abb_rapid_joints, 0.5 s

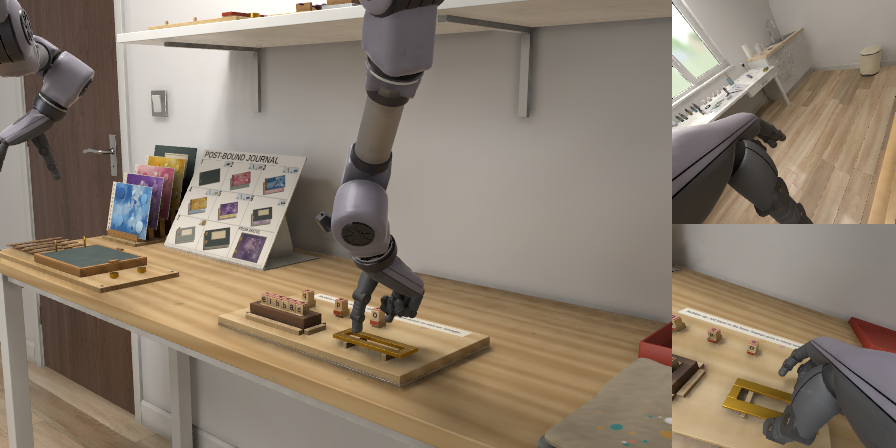R joints -48 17 87 126 27 -44, 47 -382 68, 27 15 -95, 38 -92 -4, 38, tips 15 10 124, 24 83 126, 5 43 74, -11 40 66, -27 38 59. L joints 28 -11 64 134 87 -82, 578 177 257, 16 -2 -99, -1 -100 2, 96, tips 15 12 123, 26 -105 124, 5 -106 125, -16 -106 122, -40 -102 103. Torso joints 766. Camera -960 -29 406, 95 -27 -17, -27 -96 0
T_ROB_R: MoveAbsJ [-48.4,17.3,87.2,125.8,26.5,-43.6], vmax, fine, tool0;
T_ROB_R: g_MoveTo 37.7;
T_ROB_R: Set_thumb [14.8,10.3,124.2];
T_ROB_R: Set_index [23.7,82.6,125.6];
T_ROB_R: Set_middle [5.0,43.3,74.1];
T_ROB_R: Set_ring [-11.3,39.9,65.6];
T_ROB_R: Set_little [-27.1,37.8,59.1];
T_ROB_L: MoveAbsJ [28.1,-10.9,63.5,133.9,87.0,-82.1], vmax, fine, tool0;
T_ROB_L: g_MoveTo 96.0;
T_ROB_L: Set_thumb [15.0,12.0,123.1];
T_ROB_L: Set_index [25.9,-105.4,124.4];
T_ROB_L: Set_middle [5.0,-106.2,125.3];
T_ROB_L: Set_ring [-16.1,-106.4,121.7];
T_ROB_L: Set_little [-39.7,-102.0,103.2];
Set_torso [766.4];

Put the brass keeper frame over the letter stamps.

T_ROB_R: MoveAbsJ [-46.2,16.1,83.2,121.6,25.2,-40.7], vmax, fine, tool0;
T_ROB_R: Set_thumb [14.8,11.7,124.2];
T_ROB_R: Set_index [23.8,81.7,125.7];
T_ROB_R: Set_middle [5.0,43.3,74.2];
T_ROB_R: Set_ring [-11.5,40.0,65.2];
T_ROB_R: Set_little [-27.1,37.7,59.2];
